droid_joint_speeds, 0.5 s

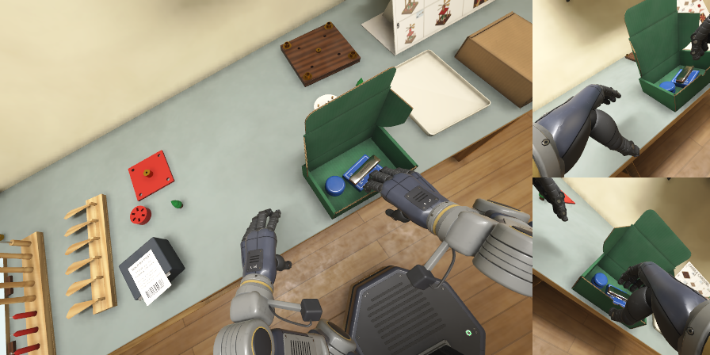R joints -14 53 -37 110 -4 -115 39, 464 32 941, 24 0 -97, 96 11 24, 50, tips 15 14 124, 21 79 125, 4 80 126, -13 79 122, -27 82 109. L joints 26 42 6 106 45 -109 -12, 498 264 926, 16 -34 -93, -93 26 -25, 96, tips 16 12 123, 21 -106 124, 4 -106 125, -13 -107 122, -28 -103 103. Torso joints 441. Base. Camera 412 235 1484, 39 -2 -92, -45 -87 -18

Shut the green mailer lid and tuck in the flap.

[0.12, 0.03, -0.10, 0.04, -0.21, 0.17, -0.01, 0.19, 0.000, -0.035, 0.000, 0.000, 0.034, 0.001, 0.000, 0.035, 0.002, 0.000, 0.033, 0.000, 0.001, 0.026, -0.005, -0.08, 0.07, -0.02, -0.05, 0.01, 0.11, -0.02, 0.26, -0.001, -0.037, 0.002, -0.001, 0.033, 0.001, 0.000, 0.028, -0.001, 0.000, 0.026, 0.000, 0.001, 0.024, 0.012, 0.000, 0.000, 0.000, 0.000]
